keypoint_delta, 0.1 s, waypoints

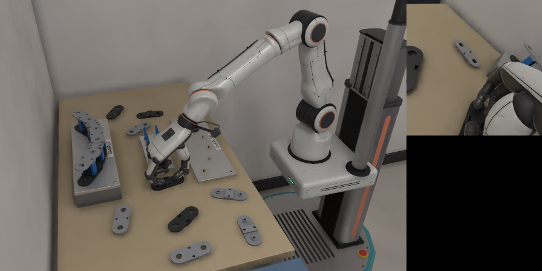R -113 808 960, 0 100 0, -89 0 -45, 15, tips 24 41 154, 25 92 156, 9 61 105, -14 57 94, -30 56 84. Base. Camera 828, 0 55 83, 100 0 0

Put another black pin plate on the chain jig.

R500499501495500498503500502t500499500i500499500m500500500r499500500l501500500 B500500500
